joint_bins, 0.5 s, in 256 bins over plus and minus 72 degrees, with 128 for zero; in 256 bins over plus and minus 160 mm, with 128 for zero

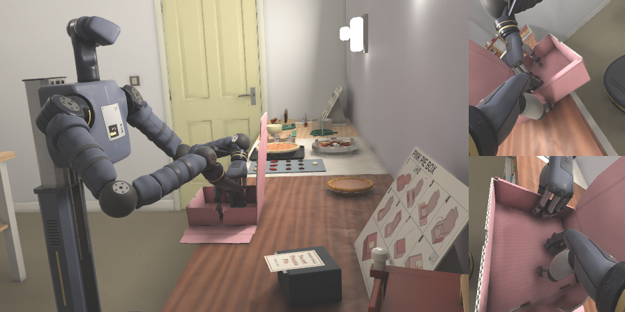R joints 47 29 -63 103 52 -66 4, 489 -21 820, -3 -5 -100, 53 85 -5, 42, tips 15 19 124, 21 79 126, 4 73 125, -12 75 121, -28 77 109. L joints 29 30 -28 94 79 -83 -60, 481 121 821, 0 -15 -99, 1 99 -15, 6, tips 16 -39 122, 22 -60 125, 4 -59 125, -13 -59 121, -28 -59 109. Torso joints 675. Base. Camera 797 -1355 1298, -20 96 -21, 98 19 -7

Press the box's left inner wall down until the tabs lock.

128 128 128 128 128 128 128 103 128 128 128 128 125 128 128 128 128 128 128 128 128 128 128 138 132 125 146 119 117 159 63 128 136 129 127 122 128 128 122 128 128 119 128 127 119 128 128 128 128 128
